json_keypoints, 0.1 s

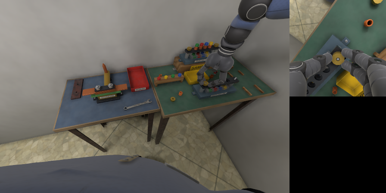R 638 -206 106, -1 -1 -100, 42 91 -1, 19, tips 0 -24 176, 15 17 177, -15 19 178. Base. Camera 127 15 554, 57 16 -80, 27 -96 0
{"arm": {"points": [638.5, -204.4, 225.8, 629.5, -223.3, 106.0, 646.2, -187.7, 105.6], "thumb": [0.0, -23.5, 175.9], "index": [15.2, 17.4, 177.2], "middle": [-15.2, 19.3, 177.7]}, "base": [0.0, 0.0, 0.000]}

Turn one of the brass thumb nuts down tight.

{"arm": {"points": [638.4, -204.9, 226.5, 631.6, -216.0, 106.6, 643.5, -195.6, 106.3], "thumb": [0.0, -11.5, 171.7], "index": [15.2, 8.8, 174.2], "middle": [-15.2, 8.3, 173.7]}, "base": [-0.1, -0.1, -0.001]}
